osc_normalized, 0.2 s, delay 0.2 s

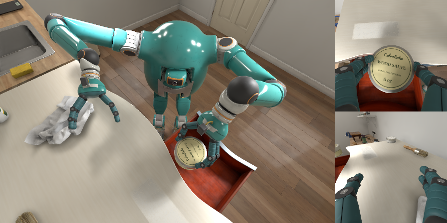R 499 -281 1201, 91 24 -35, 27 -96 6, 125, tips 0 -72 146, 12 71 147, -12 71 146. L 585 39 1201, 41 -43 -80, -77 -63 -6, 89, tips 0 56 145, 12 -46 147, -12 -55 146. Camera 754 -46 1695, -53 1 -85, -4 100 4

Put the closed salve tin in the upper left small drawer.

[0.000, 0.000, 0.000, 0.000, 0.000, 0.000, -0.98, 0.000, 0.000, 0.000, 0.000, 0.000, 0.000, 0.000, 0.000, 0.000, 0.029, 0.140, -0.204, 0.002, 0.003, 0.011, -0.18, 0.000, 0.000, 0.000, 0.000, 0.000, 0.000, 0.000, 0.000, 0.000]
